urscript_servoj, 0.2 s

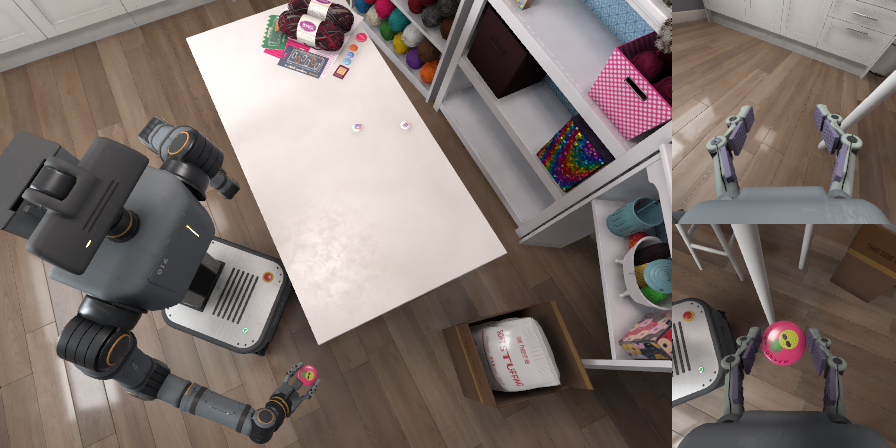R joints -4 17 91 57 -73 105, 459 -169 558, 25 62 -74, 93 -37 0, 61. L joints -59 18 86 -6 -94 -1, -230 415 509, -85 40 -35, 35 92 19, 80. Torso joints 538. Camera 523 -84 1832, -11 31 -94, 94 34 0
servoj([-0.0639, 0.2933, 1.5813, 0.9988, -1.2748, 1.8284]) # right
rq_move(108) # right
servoj([-1.0292, 0.3089, 1.4950, -0.1067, -1.6353, -0.0105]) # left
rq_move(62) # left
set_torso([0.538])

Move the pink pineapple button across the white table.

servoj([-0.0647, 0.2958, 1.5905, 0.9990, -1.2791, 1.8357]) # right
rq_move(117) # right
servoj([-1.0369, 0.3121, 1.5055, -0.1032, -1.6391, -0.0087]) # left
set_torso([0.550])
